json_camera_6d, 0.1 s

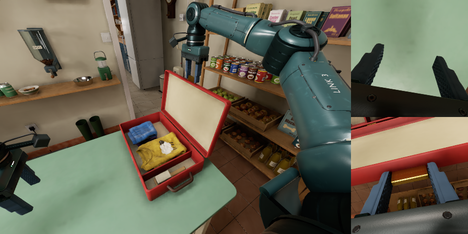R 71 -166 553, -1 81 58, -51 -51 70, 50. L -373 195 335, 0 82 58, 50 50 -70, 70. Base. Head -26 35. Camera 522, 0 -81 -58
{"right": {"position": [0.071, -0.166, 0.553], "rotation": [-0.860, 0.291, -0.419, -0.510, -0.505, 0.696], "gripper": 0.050}, "left": {"position": [-0.373, 0.195, 0.335], "rotation": [0.864, -0.290, 0.411, 0.503, 0.501, -0.704], "gripper": 0.070}, "base": [0.000, 0.000, 0.000], "head": [-0.450, 0.619]}

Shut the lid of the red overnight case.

{"right": {"position": [0.069, -0.166, 0.551], "rotation": [-0.860, 0.295, -0.417, -0.510, -0.511, 0.692], "gripper": 0.047}, "left": {"position": [-0.372, 0.195, 0.335], "rotation": [0.864, -0.290, 0.411, 0.503, 0.501, -0.704], "gripper": 0.070}, "base": [0.000, 0.000, 0.000], "head": [-0.447, 0.620]}
